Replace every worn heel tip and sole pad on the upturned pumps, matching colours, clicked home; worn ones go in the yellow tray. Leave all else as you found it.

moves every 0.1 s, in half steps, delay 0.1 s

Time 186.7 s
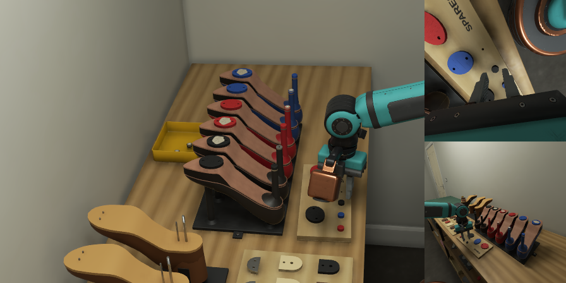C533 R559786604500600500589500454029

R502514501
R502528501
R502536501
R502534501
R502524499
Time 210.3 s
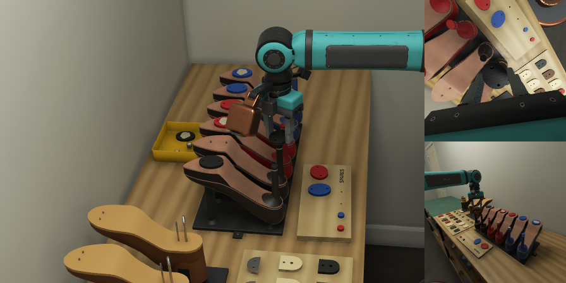C533 R520739604501600500573499432046

R413496539501582502500
R414498540501582502500
R414500540500582500500
R413502539500580500500
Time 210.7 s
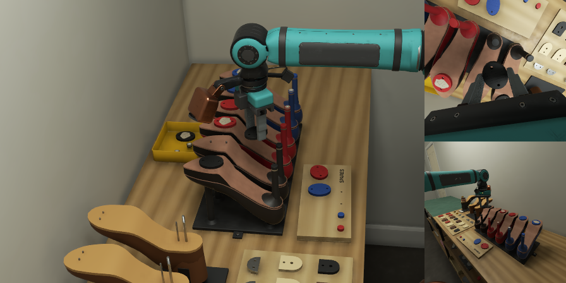C533 R506738610500600500537500407046

R413510539500580500500
R415518538502578501500
R425522535502572501500
R436524530502562501500
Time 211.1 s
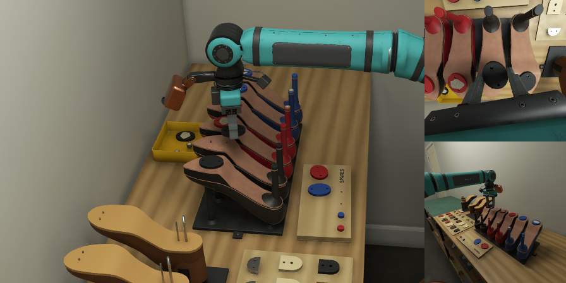C533 R493740616500600500495500400046

R454528521501546502500
R469530515500530500500
R483524507500516500500
R493514504
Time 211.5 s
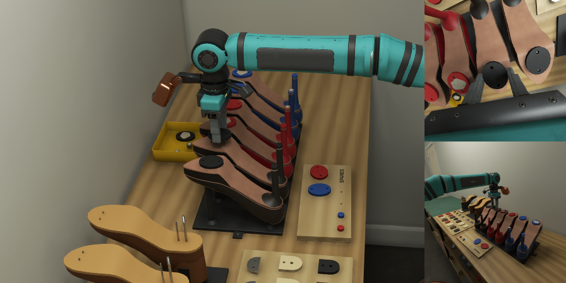C533 R485745620500600500470500405046

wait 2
R502498499
hold
R502498499
R502502499
R502506499
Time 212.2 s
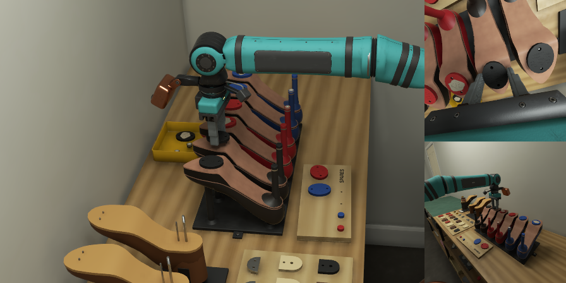C533 R484746620500600500469500405046

R504510499
R504512499
R504512499
R502510499
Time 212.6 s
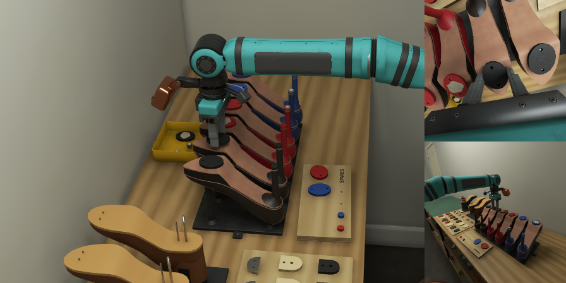C533 R484748620500600500469500405046

hold
hold
hold
hold
R502500499500500500510
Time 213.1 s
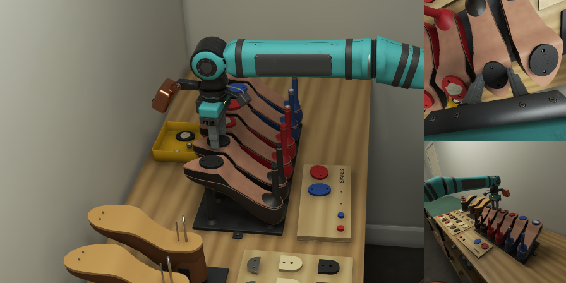C533 R484749620500600500469500405046

hold
R502498501
hold
R502492501
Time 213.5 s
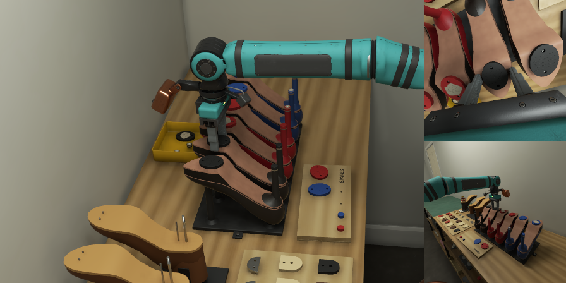C533 R484750620500600500469500405056

R502484499
R502476499
R502476499
hold
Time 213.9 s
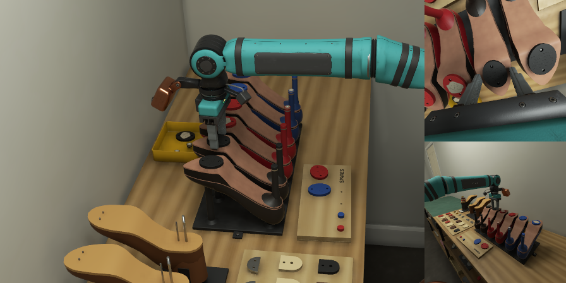C533 R484748620500600500469500405056

R502490501
hold
hold
R502496499500500500460
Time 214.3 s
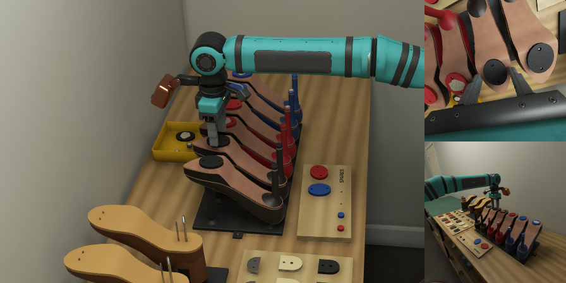C533 R484746620500600500469500405056

hold
hold
hold
R502500499
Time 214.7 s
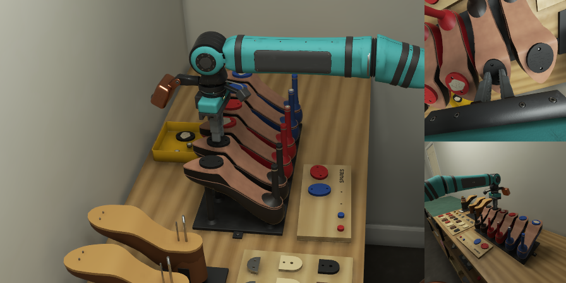C533 R484746620500600500469500405016

R502506499
R502512499
R502518501
R502522501
R502526501
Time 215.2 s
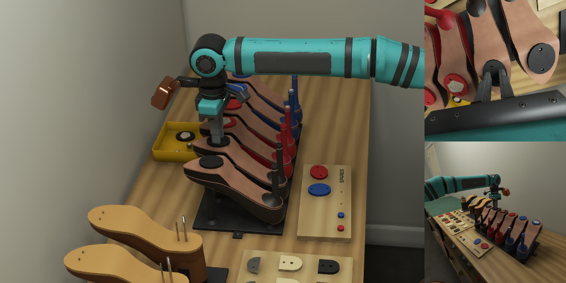C533 R484747620500600500469500405016

R502532501
R502534501
hold
hold
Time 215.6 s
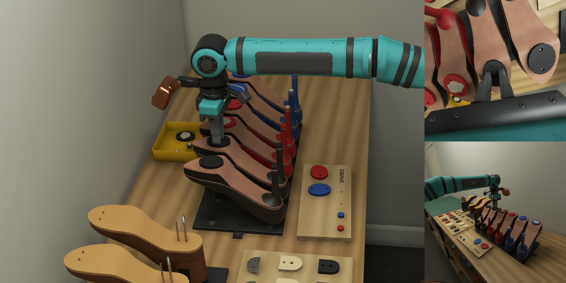C533 R484748620499600500469500405016

R502532499
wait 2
R502510499
R504490505499498498500
R509474531500496500500
R516462564500490500500
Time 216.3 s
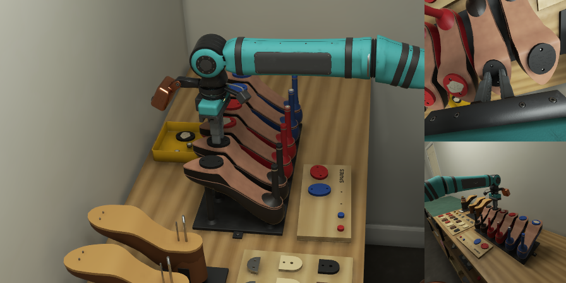C533 R484748620500600500469500405016

R525452597501486502500
R528456615500484500540
R524480603500486500540
R518500580500490500534
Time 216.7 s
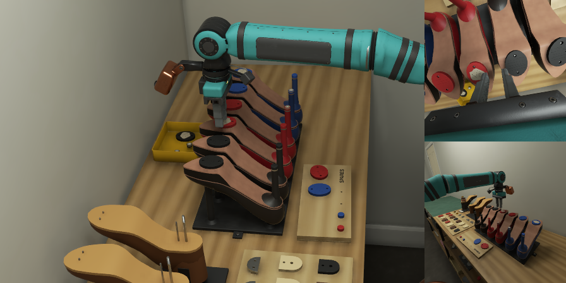C533 R487742634500600500476500403037

R513510548
hold
R505502509502498499500
hold
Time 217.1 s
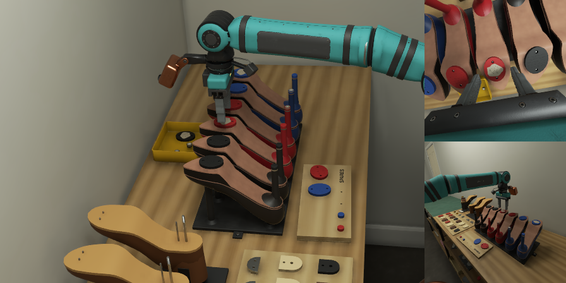C533 R489743642500600500479500402061

hold
R501498498
hold
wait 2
R503498497
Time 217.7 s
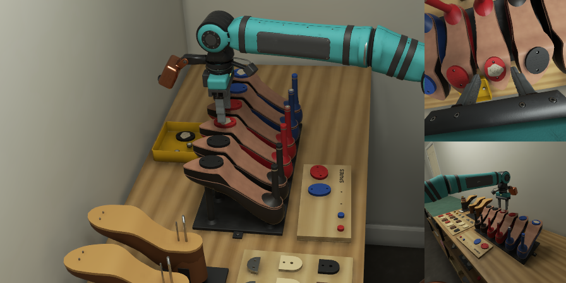C533 R489743642500600500479500402061

hold
hold
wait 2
R502512499
R500526500
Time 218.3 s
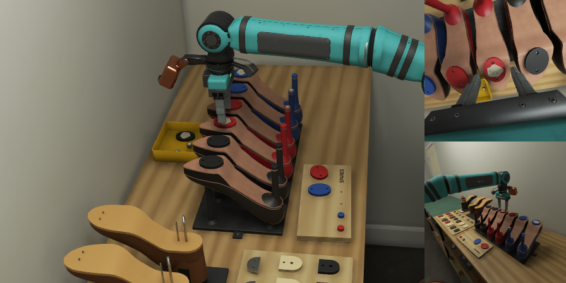C533 R489743642500600500479500402061

R500534500
R502534499
R502524499
hold
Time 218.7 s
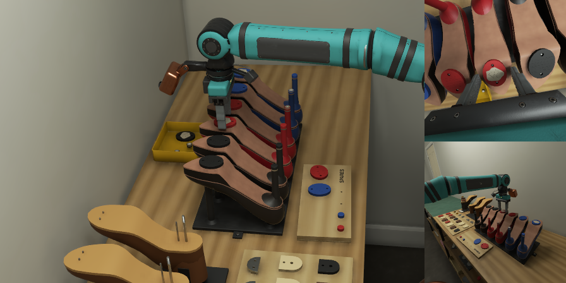C533 R489749642500600500479500402061

hold
R502500499
R502498499500500500460
R502498499500500500460
